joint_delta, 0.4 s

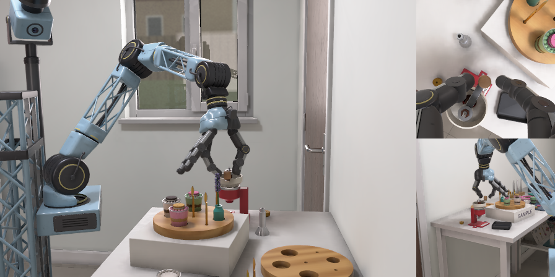R joints -23 34 -84 102 31 59 105, 537 -437 171, 5 -32 -95, -99 -13 -1, 32, tips 0 -29 176, 30 125 157, 0 26 178, -30 125 157. Torso joints 303. Camera 222 -1555 417, 23 96 -14, 97 -23 -1

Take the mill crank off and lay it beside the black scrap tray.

R502502505507504490497470t500508500i500500500m500488500r500500500
